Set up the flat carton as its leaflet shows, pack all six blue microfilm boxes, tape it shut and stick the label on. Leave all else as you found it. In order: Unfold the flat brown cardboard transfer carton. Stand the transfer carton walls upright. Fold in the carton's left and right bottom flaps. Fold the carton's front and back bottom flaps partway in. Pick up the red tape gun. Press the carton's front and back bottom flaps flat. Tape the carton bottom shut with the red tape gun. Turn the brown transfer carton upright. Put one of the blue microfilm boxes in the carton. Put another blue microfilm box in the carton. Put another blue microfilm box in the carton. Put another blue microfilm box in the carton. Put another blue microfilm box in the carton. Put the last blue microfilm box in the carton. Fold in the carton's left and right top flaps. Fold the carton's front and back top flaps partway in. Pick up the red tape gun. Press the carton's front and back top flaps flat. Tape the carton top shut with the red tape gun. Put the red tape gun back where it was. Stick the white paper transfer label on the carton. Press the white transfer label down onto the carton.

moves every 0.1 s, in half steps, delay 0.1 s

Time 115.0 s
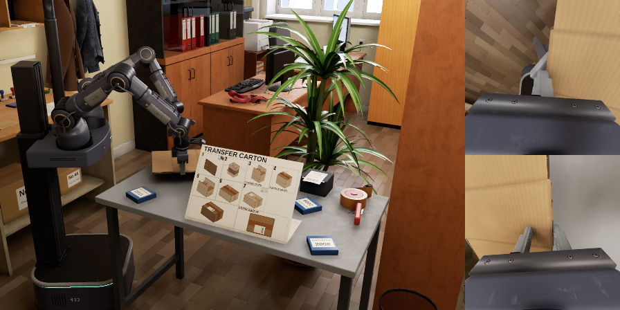C522 R448714734496596528516528405040e393604710 L430732835502599487517487402000e388613872

R489440541524498505500 L502500471472502496500
R488436546523498503491 L501498475464502494500
R486438556523498503500 L500496482457500493500e462564593
R486444565521500503500 L500496484457500491500e456578594
R484454575513500503500 L501496485457500491500e452584587
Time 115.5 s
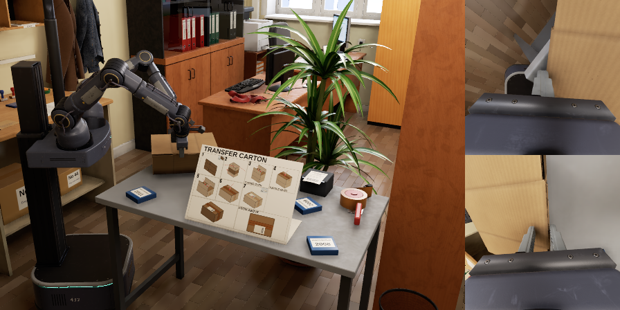C522 R446697743493589544516545412028e387599707 L430732833505594465516465408000e382621886

R483466580 L501496487461500492500
R483480578 L500496490474500496500
R483492571
R486500563 L498492500496500499500
R487506552 L496480511
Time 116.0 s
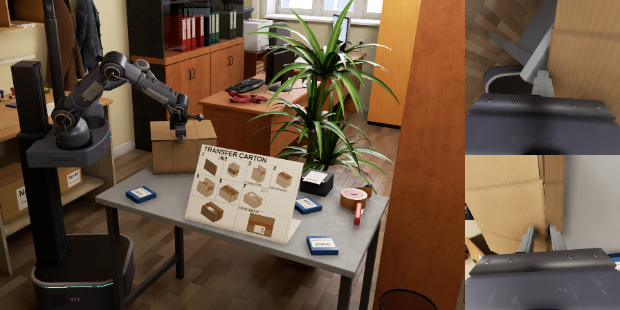C522 R442688764492587549515550415029e385594712 L430731832510582443514442420000e373636901

R489510541 L495446522496500499500
R490512535 L494414526494500499500
R489516541 L492404537489500498500
R487520552 L490406547485500497524
R487528558 L489416560479502497500
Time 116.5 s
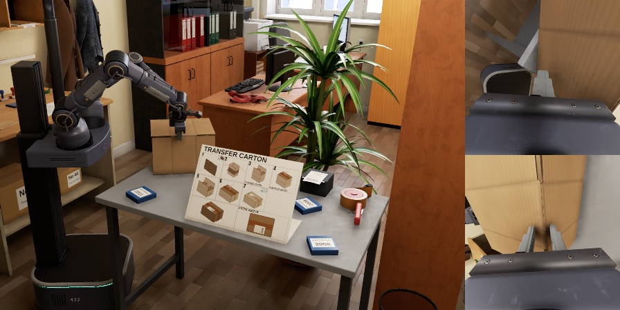C522 R441688775492586550515551415029e387593717 L429715839511578439514438423000e364628906

R487532558 L487424569474502496500e431518538
R488536554 L486430573470500494500
R488536548 L487434571468500495500
R491534535 L490448556466500493500
R493528522 L491464543464500494500
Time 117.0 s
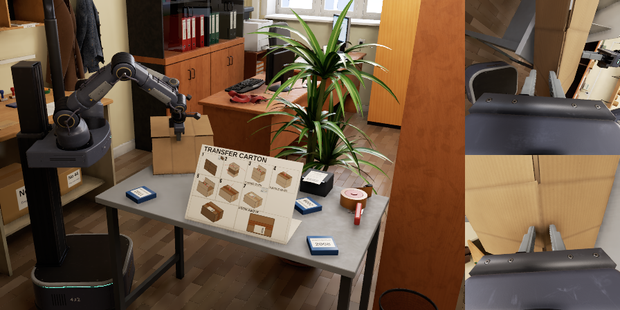C522 R437696792491586550515551415027e391597726 L426693859514559420510419442024e346630915

R494514512 L492480528462500494500
L494490512464500494500
L498494500464500494500
R499500496 L499498496466500493500
L499500496479500497500
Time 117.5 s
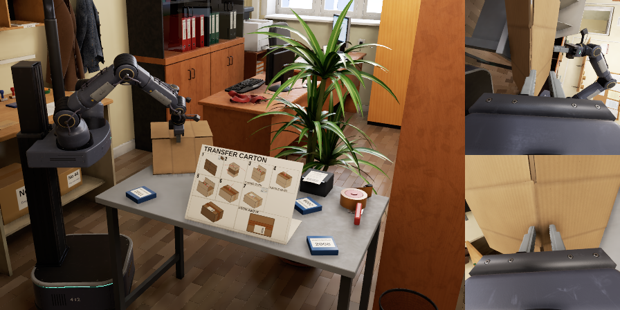C522 R437699794491587549515550415027e393598728 L425689864516527405505404474024e341646918

hold
hold
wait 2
L497498497
L499496494
hold
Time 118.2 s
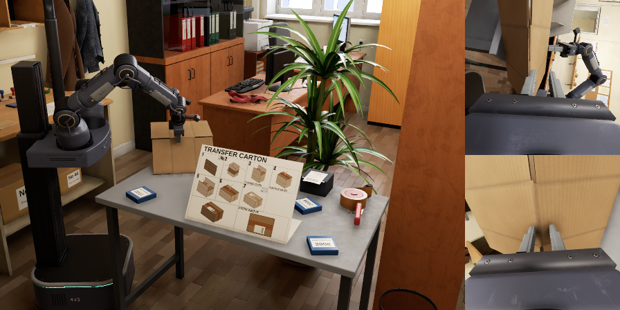C522 R437699794491586550515550415027e393598728 L425689864516521404504402480024e341651918

hold
hold
R501490487508500500500 L497494497487500497500
R504478472517500502500 L499488494474500494500
R508470453526500504500 L501490479472500494500e499560494
R509466441532500505500 L504496464477500497500e506550492
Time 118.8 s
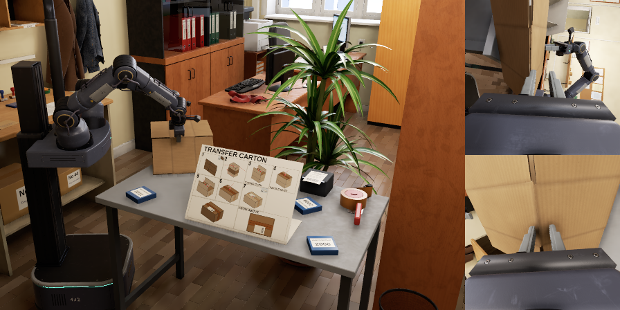C522 R438696791491583555515555418026e393599723 L425688863517511402502401489024e341656918

R511468430536500506500 L507504447487500499500e510536491
R510474426536500506500 L510512434e517520492
R510480428536500506500 L510524428e518524490
R509486439536498506500 L511534430e524530486
R504492456536498506500 L509542439
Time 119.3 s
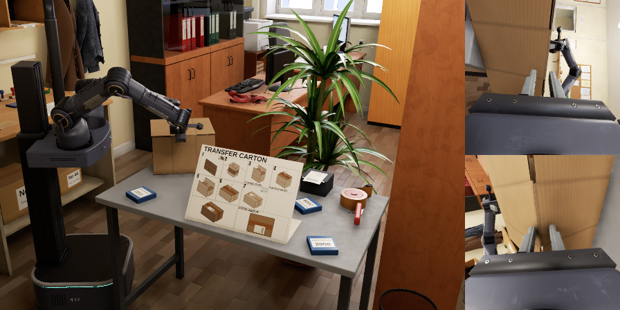C522 R441689773487561578510580440026e390608700 L428691849517500401500400500024e344666916

R504496470536500506500 L507544447
R500496484536500506500 L505542460
R500498490536500506500 L504538470
R498500492536500506500 L501528479
R499500494536500506500 L499518488
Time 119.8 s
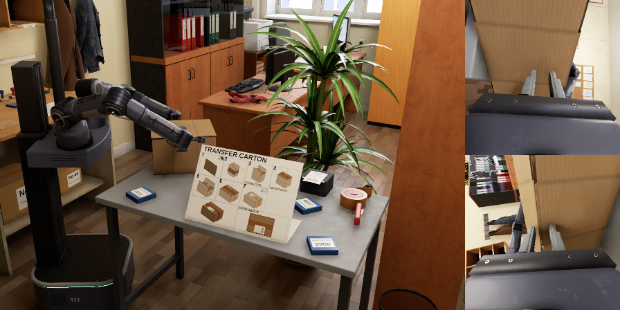C522 R442688766483529594506596471026e392625689 L430702835517500401500400500024e349674912

R499498496534500507500 L499508494
R499500496534500507500
R499502494536500506500
R499508494534500507497
R499534496521500503500
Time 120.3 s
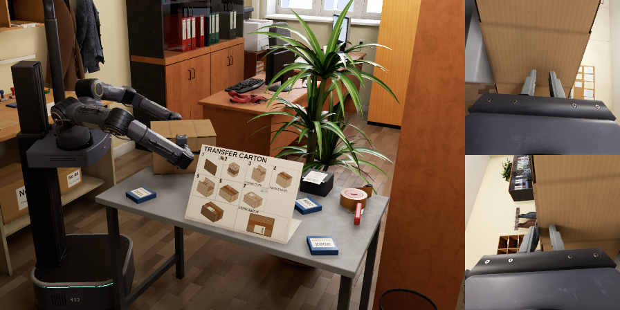C522 R442688764482495598499600505026e393644685 L430705834517500401500400500024e350675911

R498562500504500501500 L498498498
R497574505485500497500 L500498490
R495570507472500494500 L501498479
R496538511481500496500 L501498479
R497510513 L501500485
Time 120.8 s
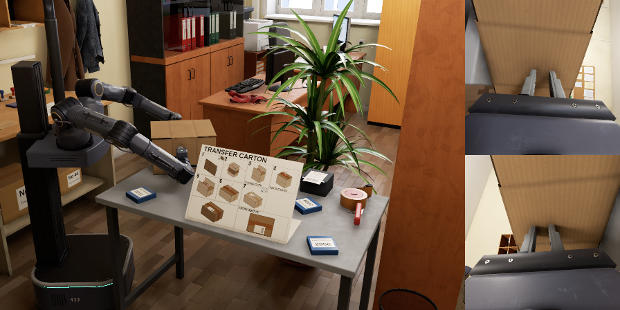C522 R442704764482497598500600503023e395655688 L431705831517500401500400500024e351676911

R494502512498500500500 L499498488
R494500512 L499496488498500500500
R494486512498500509500 L499482486498500509500
R494468512496500519500 L499466486496502517500
R494452510494500528500 L498452484494502526500
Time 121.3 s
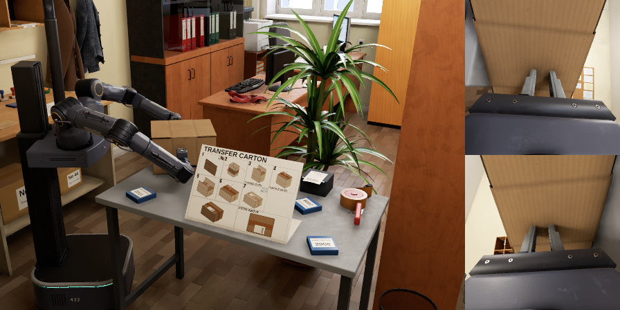C522 R442704765483499599498600500023e395653688 L431704831518500402503400500024e351675911

R494446510495500532500 L500444484493502532500
R491446504495502534500 L501444479493504534500
R489448498496504536500 L504450474493506534500
R488452492496506536500 L507454470493510534500
R487458487496508536500 L509458465493512534500e540472485
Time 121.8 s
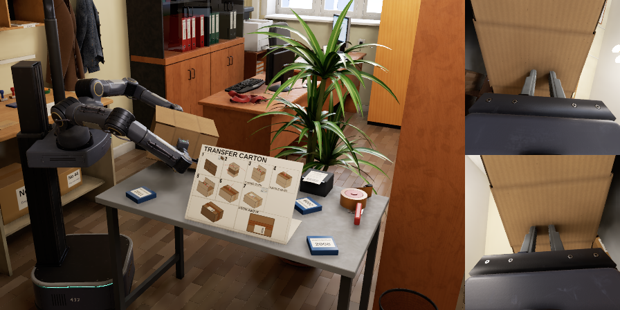C522 R442693764485500599472596496023e393641686 L432692829516500401529404504024e354663913

R484460483498510537500 L512460460496512536500e547476479
R483464479498512537500 L513464458498514535500e548470477
R483470477498512537500 L515470456498514535500
R483476477500512535500 L514476454497514533500
R483478477502512534500 L514478454497516533500
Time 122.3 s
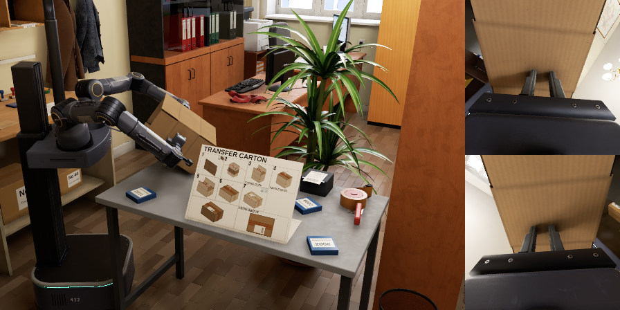C522 R439683755496500600438579498023e386629680 L436683822504501400562422502024e365654908

R483482477502514536500 L516484451500516535500
R483488479502514536500 L516490451502514534500
R483494481502512536500 L512494454502514534500
R486498483504512536500 L510498455502514536500
R488502484506510536500 L511504457504512534500
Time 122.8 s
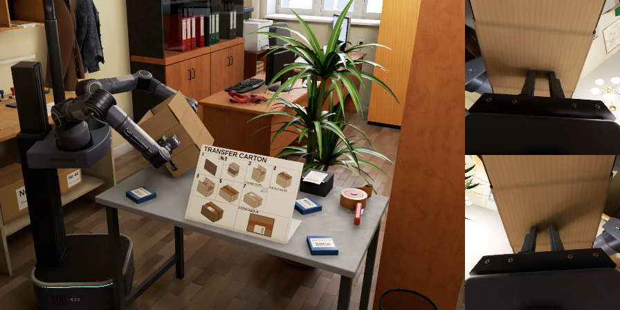C522 R435680746510500600416554508023e378621676 L441680813491500400584447492024e378651898

R490508490506508536500 L508508463504510534500
R490512494506508536500 L505512468504508534500
R492518500506506536500 L502518473504506534500
R495522503506502536500 L499522478506506534500
R498522509507500531500 L498524482505504532500
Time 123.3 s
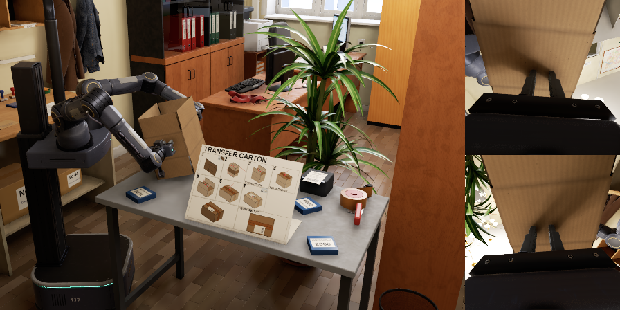C522 R432683741518500598405526517023e376621675 L444683806483500401595474483024e387652888

R498522511506500527500 L497524486504500528500
R499518513504500520500 L493518489502500518500
R499512513501500512500 L493512489500500510500
R498508511 L496506491499502506500
R495502505 L497500495
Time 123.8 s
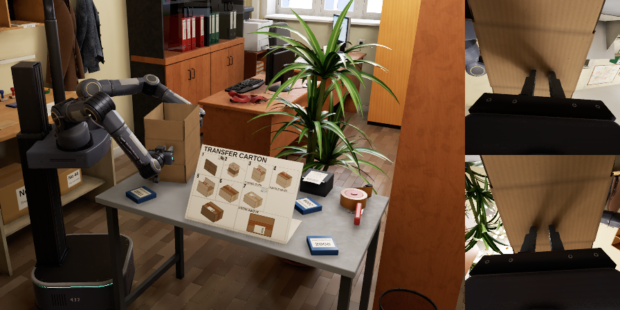C522 R432689740519500598402501519023e378624675 L445689805482500402598499482024e389654886

R493502489500498500500 L500498508500500500500
R494498475500498500540 L499496525500500500540
R503484477494500501540 L489486525504500499540
R513468487488500503540 L473474516510500498540e480462529
R521456491484500502540 L456460516516500496540e466438540
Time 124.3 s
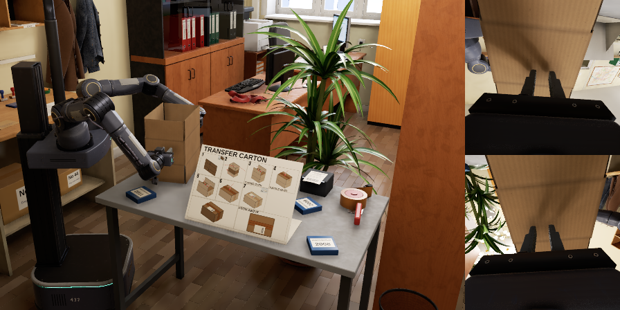C522 R432690736518500598402500518023e377623675 L445689809481500402598501481024e388653887

R526454490480500502540 L447448518520500496540
R528450489479500505540 L439444520523500495540
R526452490480500504540 L442446517521500495540
R524454490484502502540 L452454515518500496540
R521464491486502501536 L465468510512500497534
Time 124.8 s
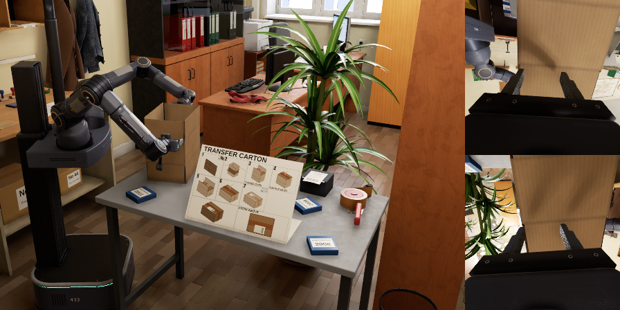C522 R440677733518519597402500518074e375608681 L430676813482520404598500481076e376629897

R511478495492500502500 L481484506506502499500
R502492500
L498498500500500500500
hold
hold
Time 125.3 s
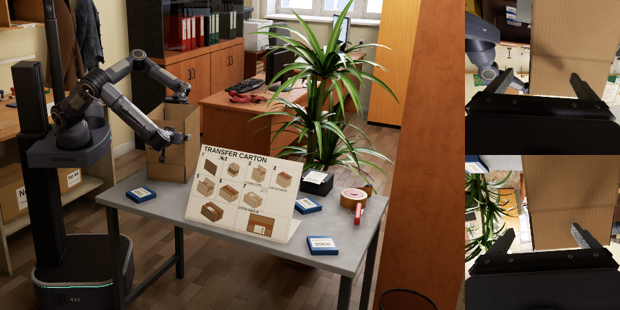C522 R443672732518525595402500518110e374604684 L426672815482526405598500481110e371622898

hold
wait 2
L498498502
hold
hold
L498498500
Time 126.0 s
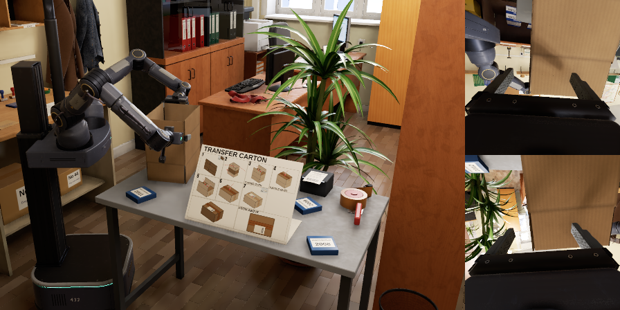C522 R443672732518525595402500519110e374604683 L426671815482526405598500481110e371622898

hold
R498498511 L497498488
R501498531498502500500 L492500467500502500500
R503492542498502498500 L489494453500502502500
R503480542499500494500 L490482457501500506500
R504480534497498488500 L490480465502498510500
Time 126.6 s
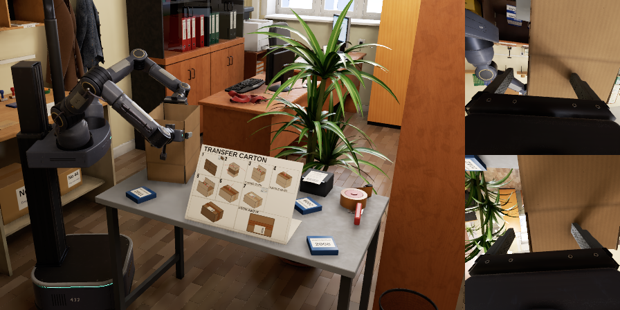C522 R443671738519526595402501519110e374602685 L425671808481526405598502481110e373621896

R506490534496496482500 L489492470504496516500e508494490
R505500532497494478500 L487500470503498522500e512500489
R504506528498494472500 L488506474504498528500e517502486
R503508522497496470500 L489506478505498530500
R498510517496498472500 L494508483504498528500
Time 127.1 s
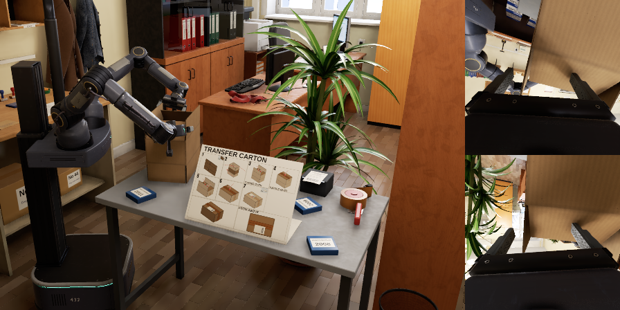C522 R444670744517527595403521512110e375602686 L424670803483527405597521488110e374618894

R496516511496496472500 L499516488505498530500
R493524506493494471500 L502524491505496532500
R493524504493494469500 L503528497508494533500
R493520504493496471500 L503522497507494529500
R490516502495496477492 L504516499506494525492
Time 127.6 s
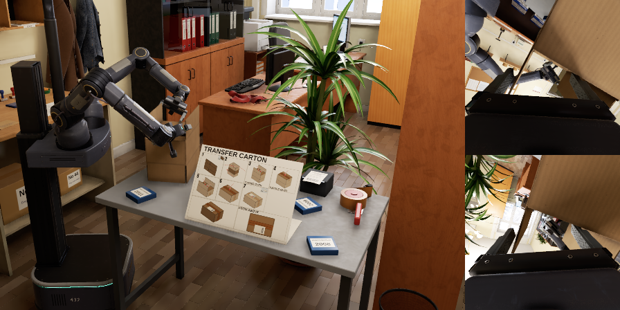C522 R443673746518525595411545505109e375604685 L425673800481526405590544494109e377618890

R488516503493496479500 L508514498507496523500
R484518504493496479481 L512516499507496521481
R480520504493496479500 L516518498507496521500
R480522502494498481475 L518522500507496521469
R484522502494498483500 L515522501504496520500
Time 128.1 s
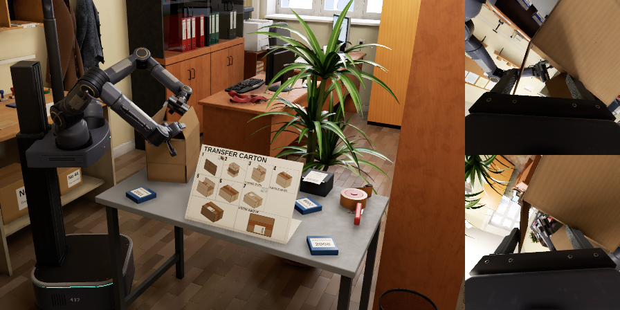C522 R439673747518525595418557500084e374603683 L429673799481526405583556499087e380618887

R486520501495498485488 L510520500504496518485
R484522502495498489500 L512520499505498513500
R488522501497500488490 L509520502505498513490
R484524502497498486490 L515522501505496513490
R486522501494496483490 L513520501506496517484
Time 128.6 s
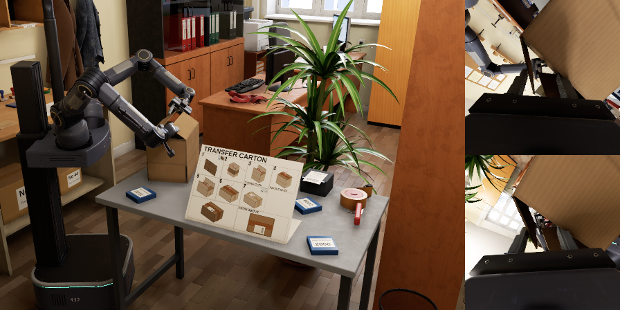C522 R436674747519525595423564499054e372603682 L432675799481525405577563501055e383620885

R482522502493494479490 L515520501507494523500
R486520501493494477496 L510518500508494527500
R484520502490494476500 L510516500508492527500
R484522502491494479490 L513520501507494523490
R484526502493496485500 L513524501506494517500
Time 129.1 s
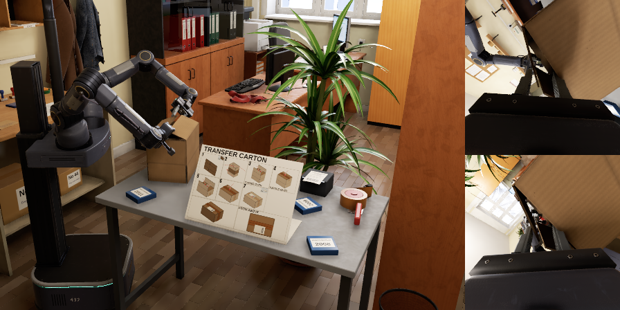C522 R433676748520525595437577493032e370603680 L435676799480525405564577507032e385621882

R490520500496498491500 L507520503
R490520500 L504518501505498503500
hold
hold
R497510503497498503521 L500508502504498501521
R503498503497498503540 L494498499504498501540
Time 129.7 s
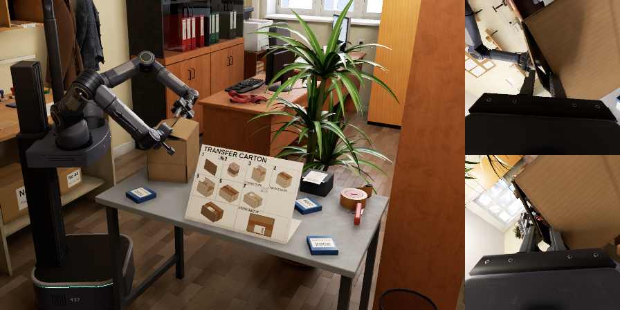C522 R432676748520524595443581491027e369604679 L436676799480524405559580508027e387622881

R507486503497500503540 L490484500
R511474502498500500540 L484472500502500500540e484480510
R510460498498500500540 L482460504502500500540
R508452488498500500534 L487450513502500500540
R497454460 L495450540500500500529
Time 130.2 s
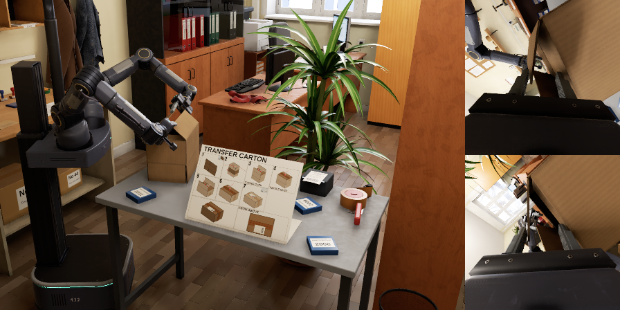C522 R435670748519525595442581490069e368600681 L434670799480526405558581510059e383616882

R489460435500500500460 L502460563500500498500
R488466439500502502460 L501470559
R490474449499504504460 L495476542502504498500
R489492449497512513460 L482482529502510491500
R486510448496522519465 L468488522503516487500
